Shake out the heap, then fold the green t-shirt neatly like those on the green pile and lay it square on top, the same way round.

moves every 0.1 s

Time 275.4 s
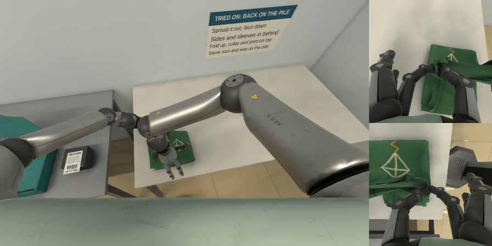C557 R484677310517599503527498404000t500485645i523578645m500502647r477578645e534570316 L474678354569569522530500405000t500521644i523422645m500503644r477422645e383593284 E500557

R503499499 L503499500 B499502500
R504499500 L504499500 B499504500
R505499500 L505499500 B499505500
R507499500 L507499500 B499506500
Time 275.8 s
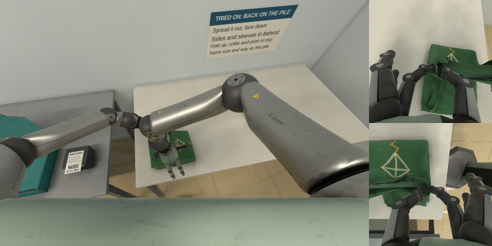C557 R485677311517599503527498404000t500485645i523578645m500502647r477578645e535569316 L476678355569569522530500405000t500521644i523422645m500503644r477422645e384593285 E500557

R509500501 L509499501 B498508500
R510500502 L510498502 B497509500
R511499501 L511499502 B497510500
R512499501 L512499502 B497511501
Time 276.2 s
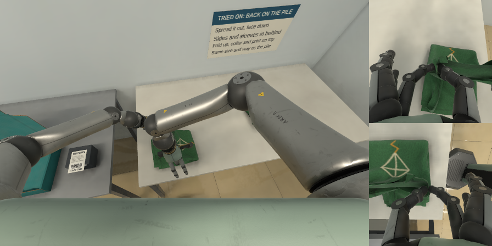C557 R490677312517599503527498404000t500485645i523578645m500502647r477578645e539569317 L480678356569569522530500405000t500521644i523422645m500503644r477422645e386594286 E500557

R513499502 L513499502 B497512501
R513499502 L513499502 B497513500
R514499503 L514499502 B497514500
R515500503 L514499503 B496515500
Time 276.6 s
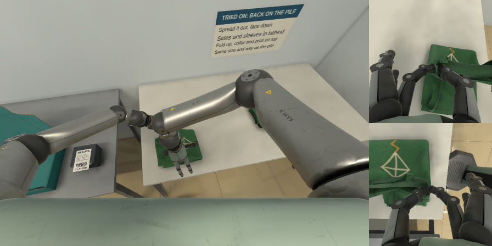C557 R494677313517599503527498404000t500485645i523578645m500502647r477578645e544568318 L485678357569569522530500405000t500521644i523422645m500503644r477422645e389596288 E500557

R516499502 L515499503 B496515500
R516499502 L517499502 B496516500
R516499503 L516499503 B496516500
R517499503 L516499504 B496516500
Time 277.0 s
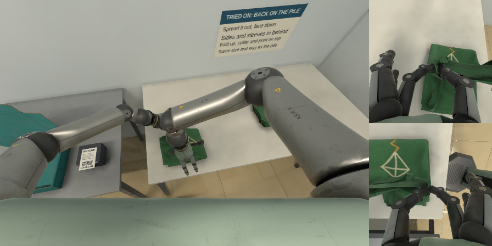C557 R501677315517599503527498404000t500485645i523578645m500502647r477578645e550567319 L491678358569569522530500404000t500521644i523422645m500503644r477422645e394598291 E500557

R517499503 L516499504 B496516500
R517500503 L518499503 B496516501
R517500503 L517499503e513500510 B496516500
R515499502 L515498503 B496516500
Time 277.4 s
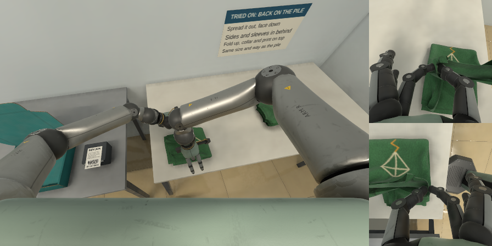C557 R508677316517599503527498404000t500485645i523578645m500502647r477578645e556566319 L498678360569569522530500404000t500521644i523422645m500503644r477422645e399598294 E500557

R516499503 L515498503 B496516500
R515499502 L515499502 B496515500
R514499502 L514500503 B496514500
R514499503 L514499503 B496513501
